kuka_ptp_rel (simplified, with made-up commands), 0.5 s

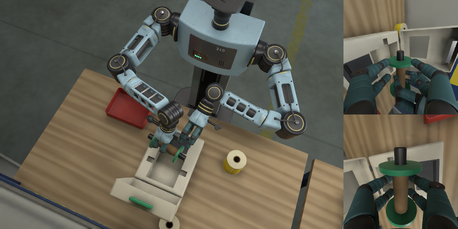R joints 84 18 -73 89 -108 102 77, 517 -39 199, 19 -4 -98, -96 18 -20, 26, tips 19 -21 130, 19 21 131, -19 21 131, -19 -21 131. L joints 79 37 -81 134 -149 91 81, 480 44 231, 80 -15 -59, 58 -10 81, 42, tips 19 29 131, 19 -29 131, -19 -29 131, -19 29 131. Torso joints 676. Base. Camera 867 122 1315, -39 -15 -91, -39 92 2

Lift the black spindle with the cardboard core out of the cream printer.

R: PTP_REL {A1 -0.08, A2 0.00, A3 -0.05, A4 0.13, A5 -0.06, A6 -0.05, A7 0.13}
R: GRIP(10.7)
L: PTP_REL {A1 -1.41, A2 -1.84, A3 -3.23, A4 -8.56, A5 -3.39, A6 -7.39, A7 -0.88}
L: GRIP(30.3)
L: SET_thumb({thumb_x 0.0, thumb_y -7.3, thumb_z 0.5})
L: SET_index({index_x 0.0, index_y 5.7, index_z 0.0})
L: SET_middle({middle_x 0.0, middle_y 5.7, middle_z 0.0})
L: SET_ring({ring_x 0.0, ring_y -5.7, ring_z 0.0})
SET_torso({t1 1.1})
